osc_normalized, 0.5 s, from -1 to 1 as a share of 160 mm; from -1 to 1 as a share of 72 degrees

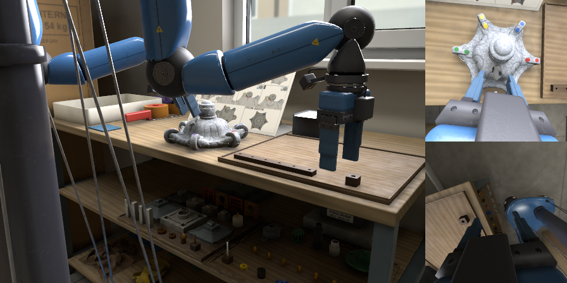R 158 -526 99, 0 0 -100, -93 37 0, 71. L 444 -49 109, 42 -18 -89, -40 -92 0, 50. Base. Camera -498 -594 296, 87 43 -25, 44 -90 -1

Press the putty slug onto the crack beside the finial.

[0.000, 0.000, 0.000, 0.000, 0.000, 0.000, -0.50, 0.000, -0.001, 0.004, 0.000, 0.000, 0.000, 0.98, 0.000, 0.000, 0.000]
